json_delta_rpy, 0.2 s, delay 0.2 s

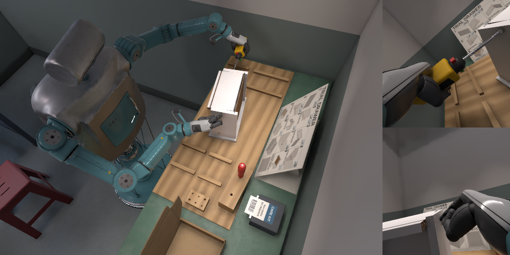R 529 195 222, 45 85 -26, 79 -25 56, 0, tips 22 44 81, 18 46 124, 6 44 75. L 464 609 183, 23 -2 -97, -95 -23 -22, 0, tips 20 -55 101, 20 -54 116, 5 -42 99. Base. Camera 795 -370 1172, -32 42 -85, 88 46 -11

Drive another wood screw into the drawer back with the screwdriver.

{"right": {"index": {"index_x": 0.5, "index_y": -1.0, "index_z": -0.5}}}
